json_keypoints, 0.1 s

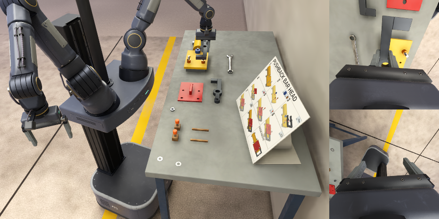R 96 -452 1074, 0 0 -100, -76 -65 0, 110. L 329 507 973, 0 0 -100, -96 -27 0, 23. Base. Camera 756 -818 1712, -37 66 -65, 90 43 -7
{"right": {"points": [95.5, -451.9, 1194.2, 145.2, -409.7, 1074.3, 46.1, -493.8, 1074.1]}, "left": {"points": [328.4, 506.5, 1093.2, 308.1, 500.9, 973.2, 349.1, 512.6, 973.3]}, "base": [0.0, 0.0, 0.000]}

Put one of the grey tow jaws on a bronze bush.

{"right": {"points": [95.8, -451.4, 1194.2, 145.4, -409.4, 1074.2, 46.3, -493.5, 1074.2]}, "left": {"points": [329.5, 506.5, 1096.3, 319.6, 504.0, 976.3, 338.8, 509.4, 976.3]}, "base": [-5.2, -4.9, 0.014]}
